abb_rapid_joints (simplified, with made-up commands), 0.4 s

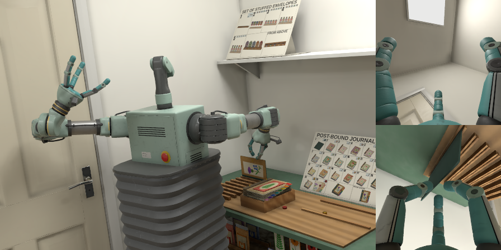R joints 86 7 -97 43 -91 75 23, 670 5 166, 10 41 -91, -97 24 0, 22, tips 0 -19 146, 16 10 147, -16 9 146. L joints 82 142 83 105 -82 86 -95, -263 80 720, 53 -39 75, 43 -64 -64, 142, tips 0 82 147, 71 -41 147, -71 -41 147. Torso joints 443. Base. Camera -1236 -1199 756, 74 64 -17, 64 -76 -11
T_ROB_R: MoveAbsJ [85.9,6.9,-96.7,42.9,-90.7,75.1,23.3], v10, fine, tool0;
T_ROB_R: g_MoveTo 21.7;
T_ROB_R: Set_thumb [0.0,-19.3,146.4];
T_ROB_R: Set_index [16.3,9.7,146.9];
T_ROB_R: Set_middle [-15.8,9.3,146.2];
T_ROB_L: MoveAbsJ [82.3,142.4,83.0,105.3,-82.3,86.4,-94.9], v10, fine, tool0;
T_ROB_L: g_MoveTo 142.1;
T_ROB_L: Set_thumb [0.0,82.0,146.6];
T_ROB_L: Set_index [71.1,-41.1,146.5];
T_ROB_L: Set_middle [-71.1,-41.1,146.5];
Set_torso [442.9];
Set_base [0.0,0.0,0.0];

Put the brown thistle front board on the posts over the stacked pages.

T_ROB_R: MoveAbsJ [85.2,6.1,-96.7,41.5,-90.7,74.7,22.9], v20, fine, tool0;
T_ROB_R: g_MoveTo 16.7;
T_ROB_R: Set_thumb [0.0,-15.3,146.4];
T_ROB_R: Set_index [12.3,6.7,145.9];
T_ROB_R: Set_middle [-12.8,7.3,146.2];
T_ROB_L: MoveAbsJ [82.3,142.4,83.0,105.4,-82.3,86.4,-94.9], v10, fine, tool0;
